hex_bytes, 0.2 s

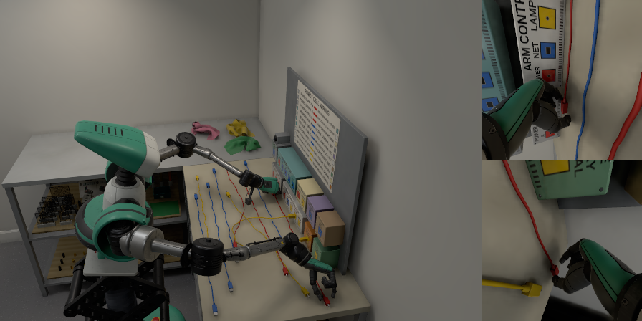R 290 1069 969, 16 71 -69, 98 0 22, 18, tips 15 24 124, 15 70 126, 7 43 74, -10 40 66, -21 39 60. L 149 1078 1623, 14 71 69, -98 1 19, 18, tips 15 -24 124, 15 -70 125, 7 -43 74, -10 -40 66, -22 -39 59. Base. Camera 1091, 0 48 88, 100 1 0

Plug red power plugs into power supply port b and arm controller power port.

800800800800800800D1C80080080080080080080080080080080080080080080082A81C7E76C07FA6C7D20800800800800800800800800800800800800800800800800800800
